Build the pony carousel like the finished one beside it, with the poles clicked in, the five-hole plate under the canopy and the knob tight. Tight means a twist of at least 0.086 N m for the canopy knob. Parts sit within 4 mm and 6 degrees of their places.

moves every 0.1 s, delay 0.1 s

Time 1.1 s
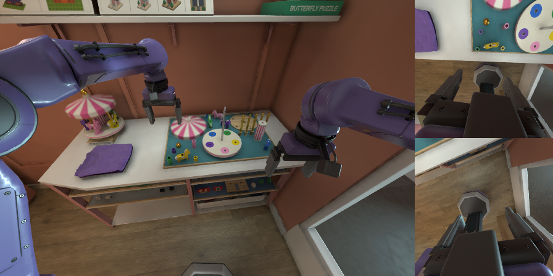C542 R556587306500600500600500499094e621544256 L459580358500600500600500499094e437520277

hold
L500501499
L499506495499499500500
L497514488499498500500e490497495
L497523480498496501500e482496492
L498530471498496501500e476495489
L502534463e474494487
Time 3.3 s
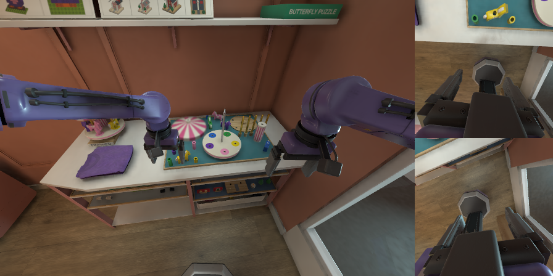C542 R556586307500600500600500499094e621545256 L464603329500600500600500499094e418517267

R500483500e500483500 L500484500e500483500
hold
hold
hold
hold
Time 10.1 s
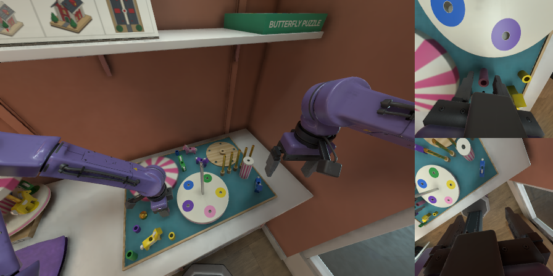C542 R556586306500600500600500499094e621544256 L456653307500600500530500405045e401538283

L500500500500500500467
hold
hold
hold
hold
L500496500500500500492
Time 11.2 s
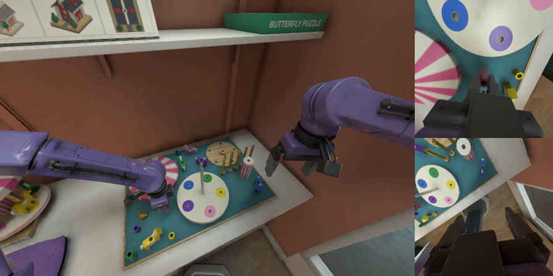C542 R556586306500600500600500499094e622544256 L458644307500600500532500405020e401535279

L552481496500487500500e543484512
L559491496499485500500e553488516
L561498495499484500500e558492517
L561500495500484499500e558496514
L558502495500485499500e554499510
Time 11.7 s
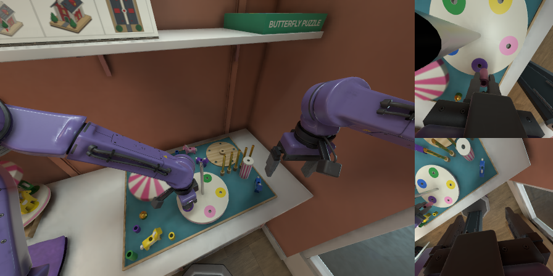C542 R556586306500600500600500499094e621544256 L482637305499600500552500415020e421527283

L553503495500486499500e548502507
L539505497500490499500
L525506498500494499500
L511506500500497499500
L504505500
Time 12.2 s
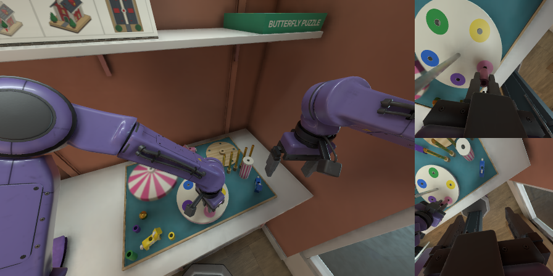C542 R555586306500600500600500499094e621544256 L501639303499600500566500425020e441528287

hold
L500502500
hold
hold
hold
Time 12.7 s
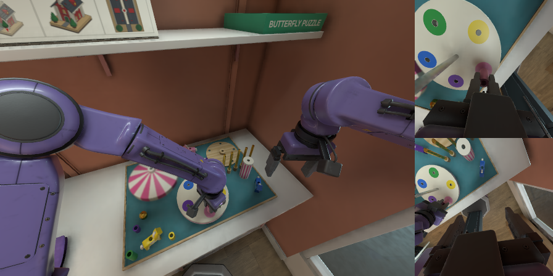C542 R556586306500600500600500499094e621544256 L502640303500600500566500425020e442529287

L499504500
L499507500
L499509500
L500507500
L500505500
hold
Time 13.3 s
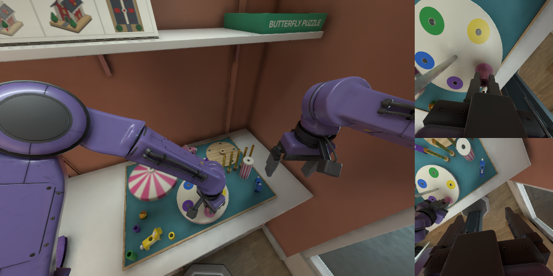C542 R556586306500600500600500499094e621544256 L502643303499600500566500425020e444529288

hold
L500502500500500500500
hold
L500502500500500500515
R500500502499503500500
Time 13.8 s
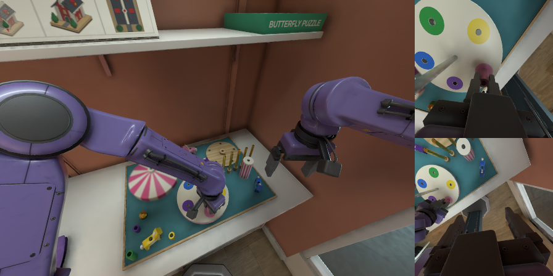C542 R556586306500600500600500499094e621544256 L502643303500600500566500425020e444529288

R499501505498507500500
R498504513496518501500
R496509520494529501477
R495517527493540502500e487491517 L500495500
R494524531492546504500e487495520 L499490500
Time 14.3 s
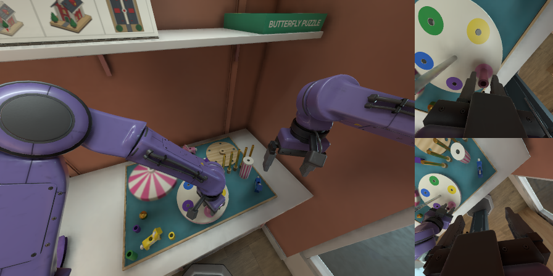C542 R555588311499600495598500479086e619541258 L502643304500600500566500425035e444530288

R493529534492549506500e490500520 L498481499500501500500
R493531535493550507500e491503519 L494477496499504502500
R492532536494550508500e494506517 L481482488496512506500
R491532537495550509500e496507514 L466492480493522511511
R491532538497550510500e498508511 L450504472491532517500
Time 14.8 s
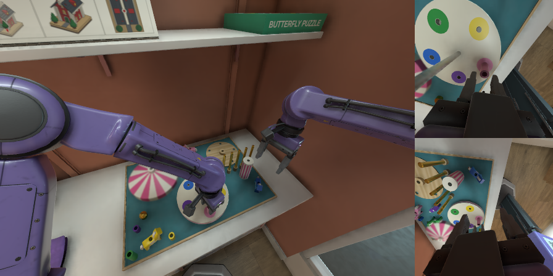C542 R551601326484598489556500417071e613540267 L499636302497600499562501421035e439527286

R492532539499549510500e499508509 L441512468491539521500
R493532539501549511500e500507507 L437519467493541524500
R494531539502548511500e497504507 L439523469495539524500
R495529535503543509500e491495507 L451524476498531519500
R496525529503535507500e485487507 L466522484499522513500
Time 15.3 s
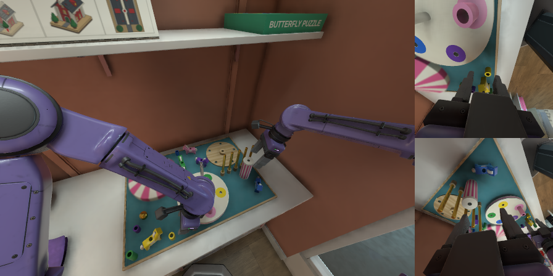C542 R548615343465594506481500402071e612543272 L474642288465593498509501400046e438527287

R497517518503522504500e485485504 L481516492500512507500
R499510509502512502500e490489502 L492510496
R500504503e495495500
R500501501501501501500e498498500
hold
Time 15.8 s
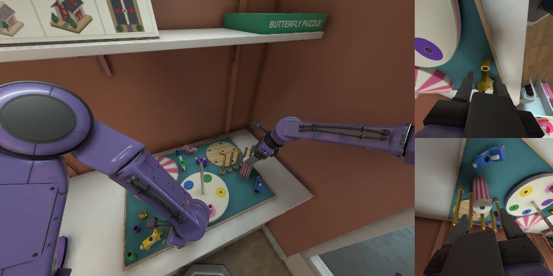C542 R547623351464591521449500414071e607539274 L465648284454589506489500401046e445530288

hold
hold
hold
L500507500500500501500
L500514500
L499520500
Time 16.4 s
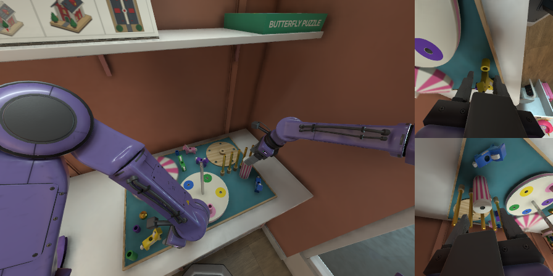C542 R547623352463590522449500414071e606538274 L465649284454588506489500401046e445530288

R500500500 L500521499e512515510
L500517500e509513509
L500511500500501500467
L500505500
hold
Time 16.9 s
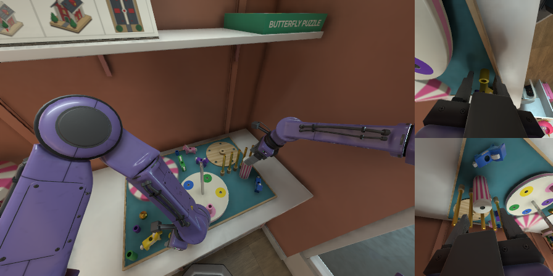C542 R547623352463590522449500414071e606538274 L465657284453588506489500401037e451536292

hold
hold
hold
L500501499500499500490
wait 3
L500500499
L500498499
L501493500500501499500
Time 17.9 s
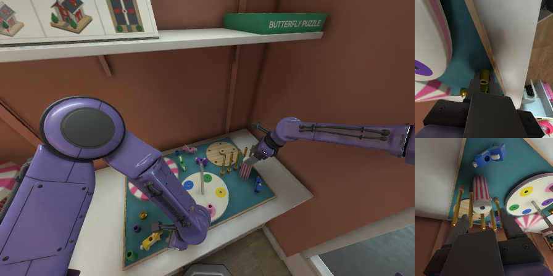C542 R547623352463590522449500414071e606538274 L465657284453588506489500401020e451536292

L505480504500504500500
L511467510500507500500
L522456519500514500500e481480486
L533451528500520500500
L542451536500526500500
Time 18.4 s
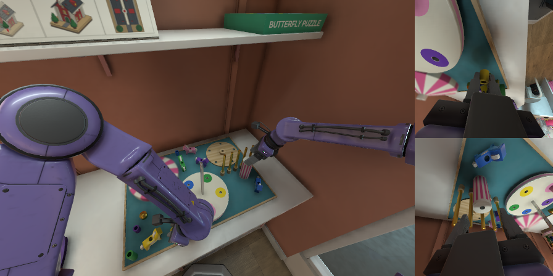C542 R547623352463590522449500414071e606538274 L469647287454588510480500402020e446530288

L547455540500529501500
L550465543500531501500e502504503
L553476544500532500500e506512511
L554487546500533500500e509520517
L554495545500534500500e512525519
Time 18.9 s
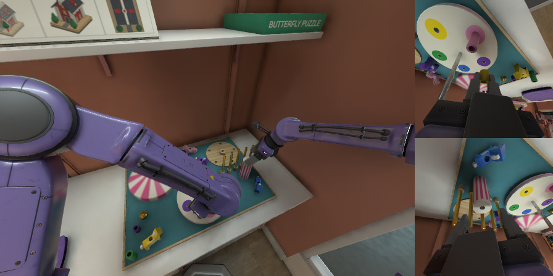C542 R547623352463590522449500414071e606538274 L490628305462588528439499420020e444528287

L551503542501532500500e512528520
L546509537501528499500e511529519
L534520527501520499500e511528517
L521530516500513499500e511527514
L510538507e511524511
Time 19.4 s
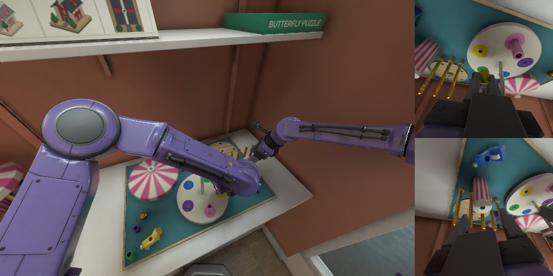C542 R547623352463590522449500414071e606538274 L511630323478588542411499455020e450540295

L503538503e510522509
L501529500
L500517500
L500507499
hold
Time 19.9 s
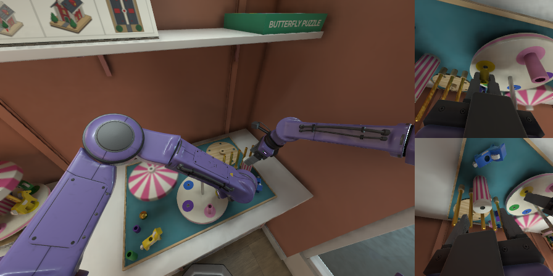C542 R547623352463590522449500414071e606538274 L514644325481588543408499460020e454549299

hold
L500500500
hold
R500501500 L500501500
R500505501 L499504500
R500511501 L499507500501501499500
R500519501e491499508 L499508501
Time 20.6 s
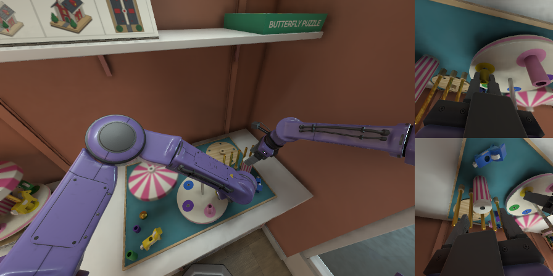C542 R547624352463590522449500414071e606539275 L514645325481588543408499460020e455550299

R500524500e488497510 L500507500
R500524500500500499500e487497510 L500504500
R500520500e492501508
R500514500e496503506
R501509500e499502503
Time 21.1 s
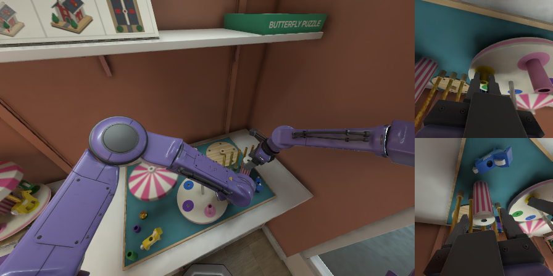C542 R547633352464591522449500414071e602538279 L514648325482588544408501461020e455551300

hold
hold
hold
R500500501500500500471
hold
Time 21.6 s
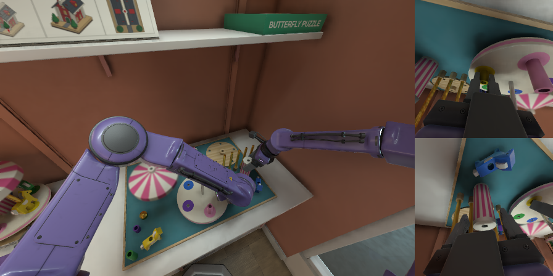C542 R547635352464591522449500414071e602539280 L514648325482588544408500461020e455551300

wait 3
R500500500500500500497
hold
hold
L500502500499500500515
hold
hold
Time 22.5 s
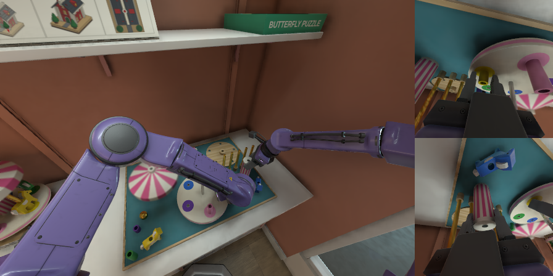C542 R547635352464591522449500414045e602539279 L514648325482588544408500461035e455551300

hold
R499498500
R499495500
R497484498500499500500 L499499500
R492469495500497500500 L499495500
R484455491500493500500 L500485499
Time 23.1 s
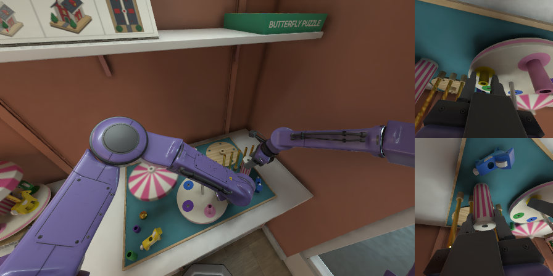C542 R547633352464591521449500414045e601538278 L513648325482588543408500461035e455551300

R476447487500490500500e500485484 L500472499e492486495
R470445484500487500500 L497459497e484479493
R468446482500486500500 L492452492498501499500e475475492
R467446482500485500500 L484454484494502498500e463475492
R466446481500485500500 L473465474489504496500
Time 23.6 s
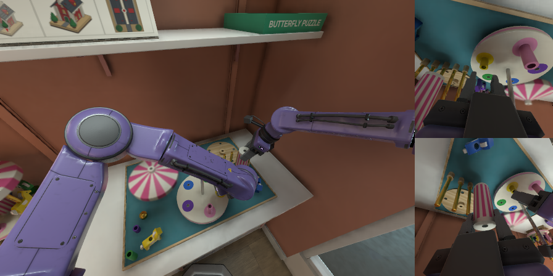C542 R536611346461591516463500407045e601531272 L512634324482588543408500461035e450543297

R465445481500485501500 L462479466485506495510
R465446482499485501500 L455491462483508495500
R466446482499485500500e486490499 L452498463482508495500e430510493
R467446482500485500500 L450501465482508495500e429517489
R466447481500485500500 L449502467481507496500e429522485
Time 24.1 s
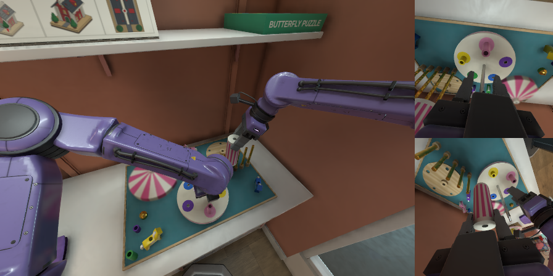C542 R521586337459591506486500401045e595525269 L496624309493597525404500470045e423539294

R465449481500484501500 L447502469481508496500e432525478
R464458480500484500500 L446502472481508497500e435527472
R464472480500483500500 L445501475481508497500e439528465
R465486480500484500500 L444503479481508498500e445529461
R467496481499485501500 L443505482481508498500e453531459
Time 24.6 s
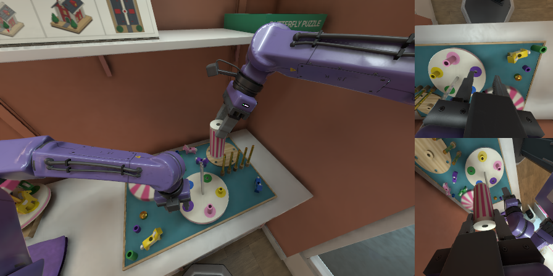C542 R505565328459591496511500401045e586521270 L473625296501600497402501482045e392551283

R473501484499487501500 L443512485481508499500e462531462
R481504489500491501500 L445522488482507500500e470532467
R490505494500495500500 L447531491483507500500
R497506498 L450537494484506500500
R500504499 L455539496486506501500
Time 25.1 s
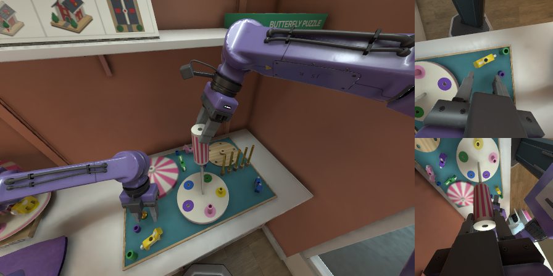C542 R494565322460591488529500404045e580521274 L447631289503595469400501494045e374565265

R501502500 L461540498489505501500
R501501500 L472534499492504501500
L484523499
L493512499498501501500
hold
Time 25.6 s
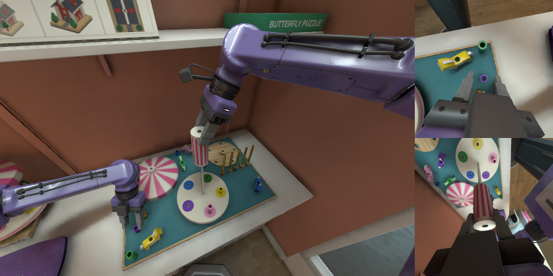C542 R494566322460591487530500405045e580521274 L432647288500589454400501501045e371572261

L500501500
hold
hold
hold
R500503500500500501500 L500506499
R501507501 L501513498
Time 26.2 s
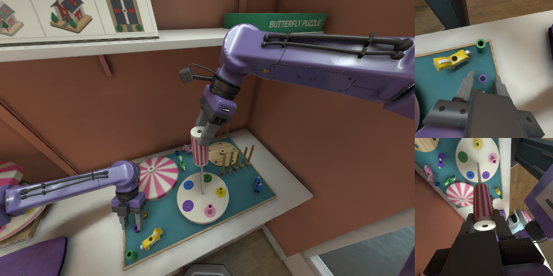C542 R494567322460591487530500404045e580521274 L431648288499588453400500501045e371573262

R501510501 L501520499
R500511501 L500521500
R500514500 L500517500
R500517499 L500511499500500500468
R500519499 L500505500
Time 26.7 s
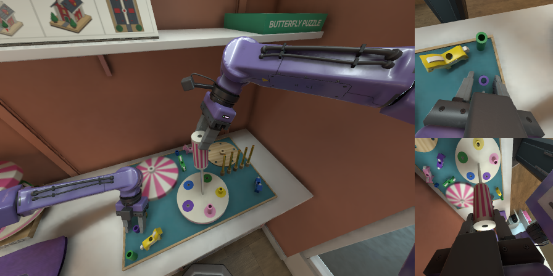C542 R494572322459591487530500404045e580522275 L431656288499588453400500501044e372574264

R500521500
R500526500
R500532500e504508507
R500538500e505510510
R500545500
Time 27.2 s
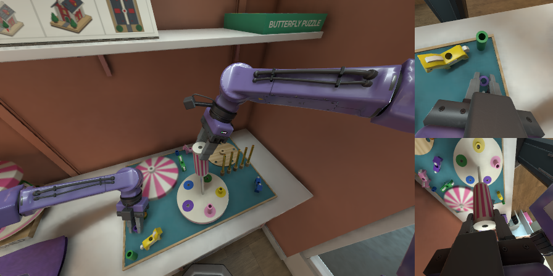C542 R494584322459591487530500404045e581523277 L431657288500588453400500501021e372574265

R500551501
R500555500
R500554500e498515516
R500551500e498516516
R499545500e497515515
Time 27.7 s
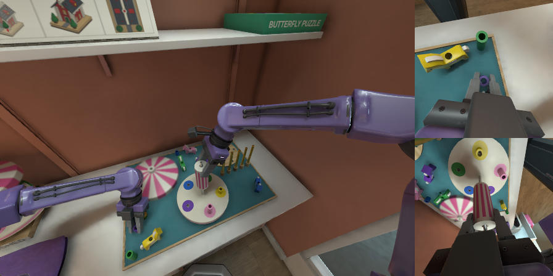C542 R494608322459590487530500405045e581529283 L431657288499588453400500501021e372574265

R499539500
R500530500
R500524500
R500515500501500500500
R500510500
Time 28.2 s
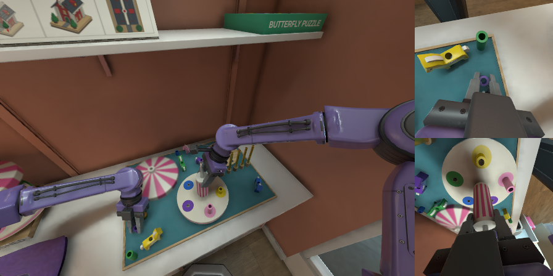C542 R494624322459590487530500405045e579535289 L431657288499588453400500501021e372574265

hold
R500502500
hold
hold
R500500500500500500517 L500500500
L500498500500499500500
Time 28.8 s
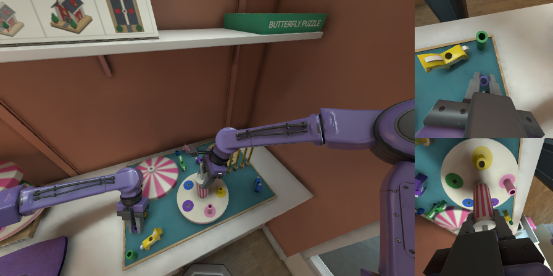C542 R494626322459591488530501404045e578536290 L431657288499588453400500501021e372574265

L503492501500498500500
R500499500 L509486503500494500500
R500496500 L524481509500486500500
R500490500 L539479515500477500500e509493516
R500480500 L554479521500468500500
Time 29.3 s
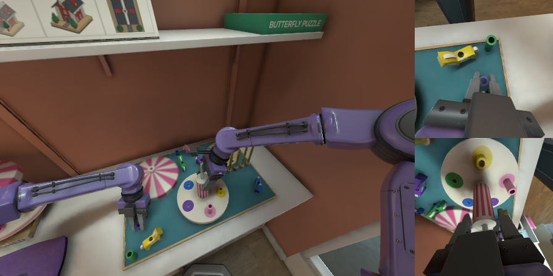C542 R494625322459591488530501404062e579535289 L437652290505588453401500490021e373573266

R501472500 L563479525500462500500
R504473500500499499500 L568480527501459499500
R510480501500498498500e508494494 L568482527501458499500
R522490504501495495500e510497495 L565488527501460499500e520491524
R534496509503492492474e512498495 L558493526500463499500e521494523
